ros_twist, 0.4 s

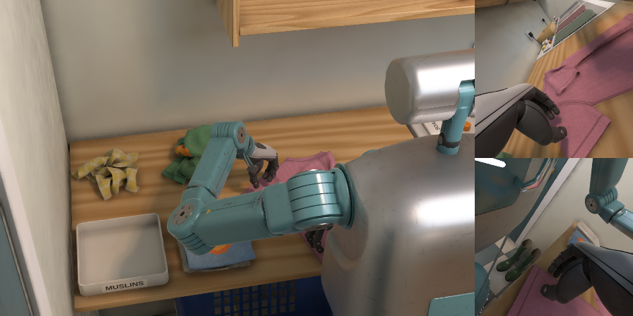R 252 121 35, -1 0 -100, -12 99 0, 26, tips 15 26 124, 21 67 125, 4 67 126. L 500 223 38, 0 0 -100, -52 85 0, 26, tips 15 -26 124, 21 -68 125, 4 -67 125. Base. Camera -805 561 1234, 75 -16 -64, -20 -98 1

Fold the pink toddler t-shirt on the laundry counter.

right_twist: {linear: {x: -0.021, y: 0.006, z: -0.034}, angular: {x: 0.00, y: -0.01, z: 0.21}}
right_gripper: {position: 0.026}
right_thumb: {thumb_x: 0.000, thumb_y: 0.000, thumb_z: 0.000}
right_index: {index_x: 0.000, index_y: 0.000, index_z: 0.000}
right_middle: {middle_x: 0.000, middle_y: 0.000, middle_z: 0.000}
left_twist: {linear: {x: -0.054, y: 0.046, z: -0.033}, angular: {x: 0.00, y: -0.01, z: 0.22}}
left_gripper: {position: 0.026}
left_thumb: {thumb_x: 0.000, thumb_y: 0.000, thumb_z: 0.000}
left_index: {index_x: 0.000, index_y: 0.000, index_z: 0.000}
left_middle: {middle_x: 0.000, middle_y: 0.000, middle_z: 0.000}
cmd_vel: {linear: {x: 0.000, y: 0.000}, angular: {z: 0.000}}
